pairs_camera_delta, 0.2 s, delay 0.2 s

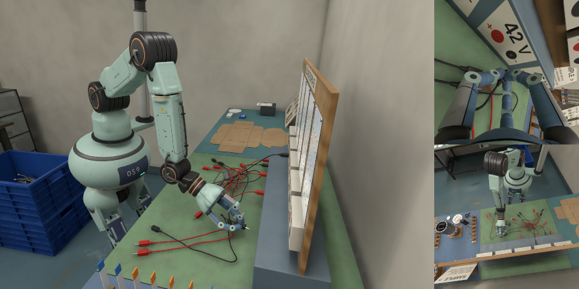R 68 229 727, 78 60 -15, -16 -4 -99, 3, tips 0 -12 145, 2 1 142, -12 8 146. Base. Camera 556, -1 -92 -40

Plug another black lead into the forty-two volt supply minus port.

position x=+8 y=+2 z=-4 rotation rx=-0.2 ry=-13.5 rz=-7.2 grip=+11 thumb thumb_x=-2 thumb_y=+23 thumb_z=-15 index index_x=-9 index_y=-6 index_z=-7 middle middle_x=+27 middle_y=-26 middle_z=-27 | base forward=+0 left=+0 turn_left=+0.0
